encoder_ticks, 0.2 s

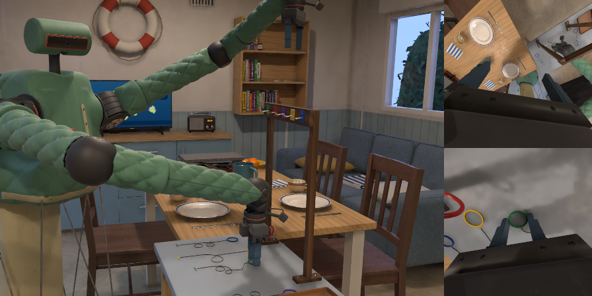R joints 86 19 -104 83 -92 74 -156, 838 33 772, 0 0 -100, 65 -76 0, 39. L joints 127 45 -97 73 110 -115 31, 815 402 1427, 0 0 -100, 0 -100 0, 110. Torso joints 624. Camera 1318 -1124 1322, -45 88 -17, 89 46 1
3026,2269,862,2997,996,2888,275,39,3492,2559,947,2879,3297,734,2402,110,624

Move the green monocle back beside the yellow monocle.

3027,2269,862,2996,997,2889,274,54,3491,2558,947,2878,3297,734,2402,110,624
